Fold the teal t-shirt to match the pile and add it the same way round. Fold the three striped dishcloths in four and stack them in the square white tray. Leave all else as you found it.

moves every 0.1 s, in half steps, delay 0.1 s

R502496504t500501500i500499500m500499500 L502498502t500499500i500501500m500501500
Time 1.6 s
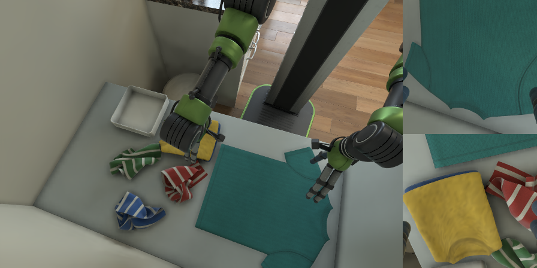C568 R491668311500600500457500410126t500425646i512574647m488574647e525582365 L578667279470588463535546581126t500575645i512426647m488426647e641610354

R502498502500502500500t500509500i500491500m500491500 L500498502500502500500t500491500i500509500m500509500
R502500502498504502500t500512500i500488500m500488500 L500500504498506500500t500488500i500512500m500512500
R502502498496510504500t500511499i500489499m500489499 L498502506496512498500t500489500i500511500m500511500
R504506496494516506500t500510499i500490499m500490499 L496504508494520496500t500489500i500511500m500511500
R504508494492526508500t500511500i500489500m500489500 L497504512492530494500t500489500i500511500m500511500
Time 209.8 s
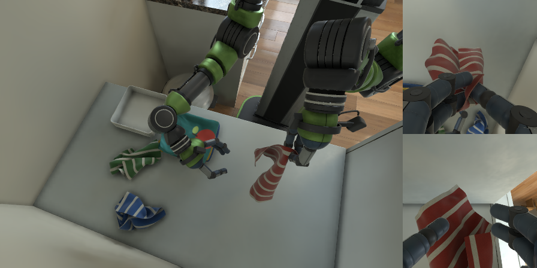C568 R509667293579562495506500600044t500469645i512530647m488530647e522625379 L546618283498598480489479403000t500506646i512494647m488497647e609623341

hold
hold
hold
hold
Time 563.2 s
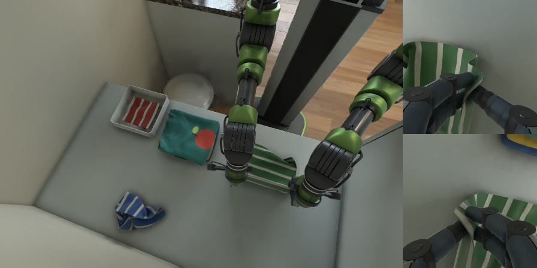C568 R518688286500599510502490599000t500497645i512503647m488503647e537628383 L566684270502599510472511405000t500504645i512496646m488496648e630629344

R484498473492502500500 L486496469490496495500
R480498463488502501500 L482496459488494495500
R477496455486500501500 L479496453486492495500
R475496451486500501500 L477494451484492493500
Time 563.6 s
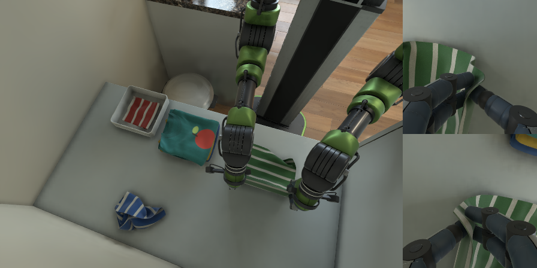C568 R516688283500600507502493600000t500497645i512503647m488503647e537628381 L565684267504600506474507404000t500503645i512496646m488496648e628628342

R475496451486500501500 L477494451484492493500
R475494451486500501500 L477494449482492493500
R475494453484500501500 L477496449482492493500
R475496453484500501500 L477496449484492493500
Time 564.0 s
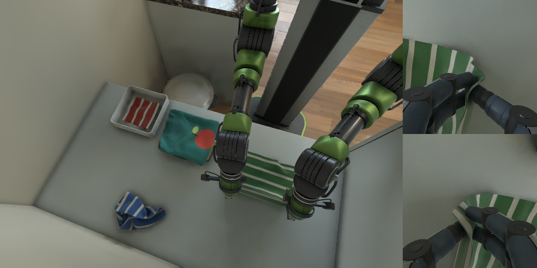C568 R513688275500600500502500600000t500497645i512503647m488503647e535627376 L561684259508600499478501403000t500503645i512496646m488496648e623627337

R480496459486500501500 L481496455486494495500
R482496467490500501500 L484496463488494495500
R487496479 L491496477
R491496488496500500500
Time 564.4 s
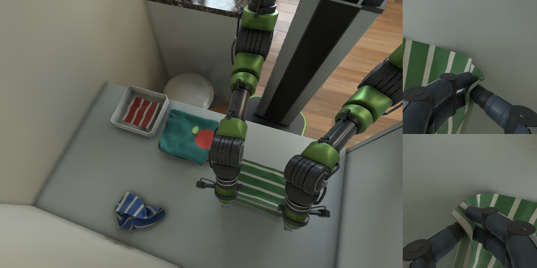C568 R509687268500600493502507600000t500497645i512503647m488503647e533625373 L557683251511599491481494402000t500503645i512496646m488496648e618625333

R496498498
L502496500498500500500
hold
L504498500
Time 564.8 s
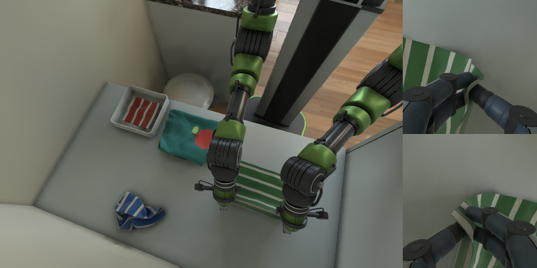C568 R509687266500600492502508600000t500497645i512503647m488503647e533625372 L557683250512599490482492402000t500503645i512496646m488496648e616624332

hold
R500500504
R502500506498502500500 L506498504498500500500
R505500514496502500500 L507498512496502502500
R507500522492502500500 L511500521492504504500
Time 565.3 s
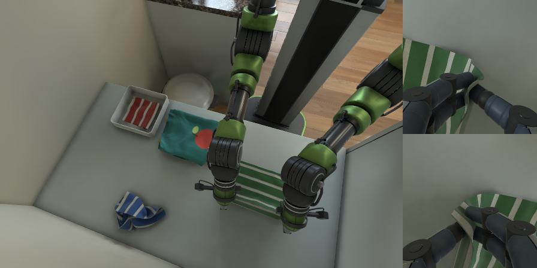C568 R509687267500600491502509600000t500497645i512503647m488503647e533625372 L557683250511599489482491402000t500503645i512496646m488496648e617624333

R510500529490502501500 L514500529490504507500
R512498535488502501500 L516500535488506507500
R514500539486502501500 L516500539488506509500
R514502541486502501500 L516502541488508509500
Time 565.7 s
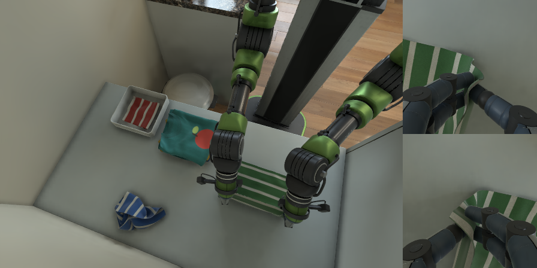C568 R510687271500599486503514599000t500497645i512503647m488503647e535627378 L558683254508598484479486403000t500503645i512496646m488496648e621626337

R514504539486502501500 L516506541487508511500
R514506539484504501500 L517510543486508509500
R514510539484504501500 L519514543485508511500
R514514541482504501500 L519518545484510509500
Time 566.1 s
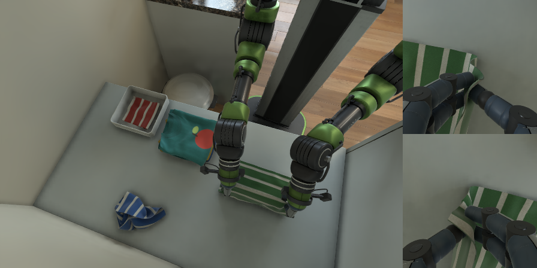C568 R512688276499598478504522598000t500497645i512503647m488503647e537629387 L560685260502597477476479405000t500503645i512496646m488496648e628629345

R514518541482504501500 L519520545485510511500
R512518539482504501500 L519522543485510511500
R512520537484504501500 L518526541487508511500
R512520535484504501500 L516528539486508509500
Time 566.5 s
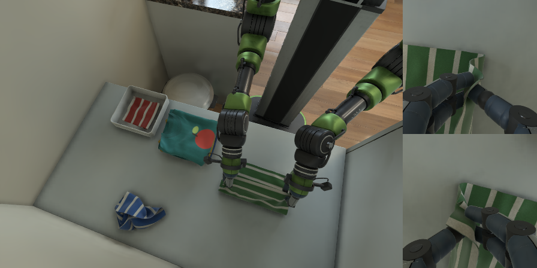C568 R515691282498595470506531595000t500497645i512503647m488503647e540630397 L563688267496595470473470409000t500503645i512496646m488496648e637630352

R512524535486502499500 L514530539486508509500
R512524533486502499500 L514530537486508509500
R510526533486502499500 L514534537488506509500
R512528531486502499500 L514534535488506507500
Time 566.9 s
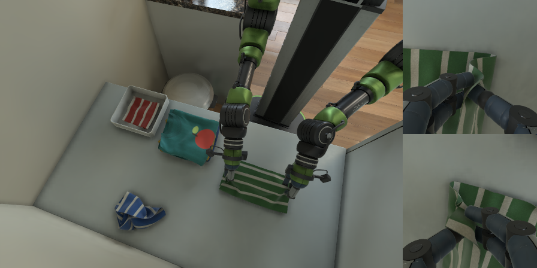C568 R516694287498593462508538592000t500497645i512503647m488503647e542631404 L565692272490593463471462412000t500503645i512496646m488496648e643631357

R512528531486502499500 L512536533488506507500
R510526527486502499500 L512536531488506507500
R507524524488502499500 L509532525490506507500
R505518518 L507524520492504504500
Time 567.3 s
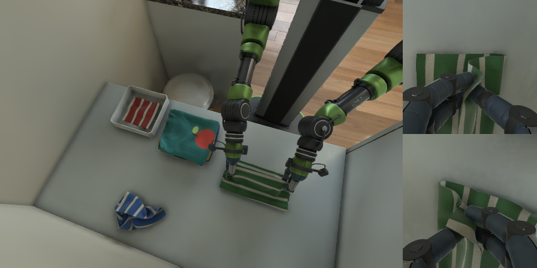C568 R518698291498590456509544589000t500497645i512503647m488503647e544630410 L566698277486590458470456415000t500503645i512496646m488496648e648630360

R503512512 L505516514
hold
R500502504498502500500 L502502504
hold
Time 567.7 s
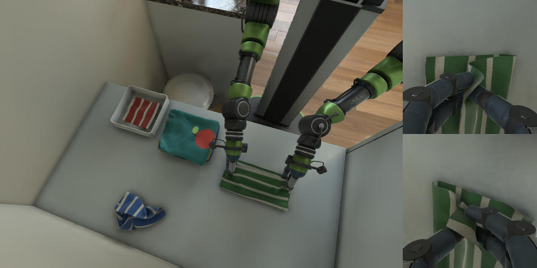C568 R518700293498589454509546588000t500497645i512503647m488503647e545630412 L567701279484588456469453417000t500503645i512496646m488496648e650630361

hold
hold
hold
hold
R502500504498496500500 L502500502498500502500
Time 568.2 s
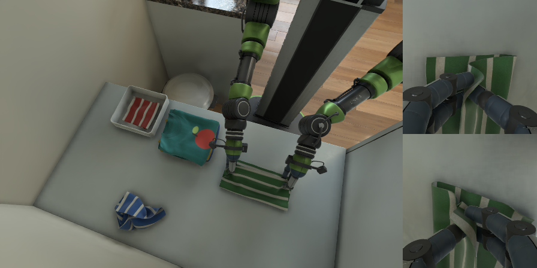C568 R518701293498588453510547588000t500497645i512503647m488503647e545630412 L567700279484588456469453417000t500503645i512496646m488496648e650630361

R502500506496494500500 L502500502496500502500
R503500512494492500500 L502500504492500502500
R503500514494492500500 L500500506492502502500
R503500514492492500500 L500500506490500505500
